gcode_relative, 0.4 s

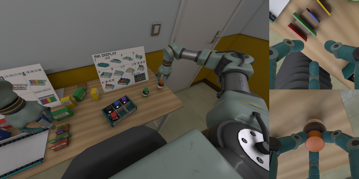R 489 -450 939, 0 0 -100, -86 -50 0, 26, tips 0 -21 146, 19 11 146, -17 10 146. L 402 253 1009, 0 0 -100, 96 -26 0, 39, tips 0 28 146, 24 -14 147, -24 -14 147. Base. Head -25 47. Camera 99 -35 1413, 62 -28 -74, -42 -91 0

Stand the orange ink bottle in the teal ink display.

T1 G91 G1 X-8.5 Y33.9 Z75.3 A0.0 B0.0 C0.0 S11.0
T1 M100 (thumb) 0.0 4.7 -2.5
T1 M100 (index) -4.2 -3.2 -3.4
T1 M100 (middle) 4.4 -2.8 -2.2
T2 G91 G1 X0.0 Y0.0 Z0.0 A0.0 B0.0 C0.0 S39.1
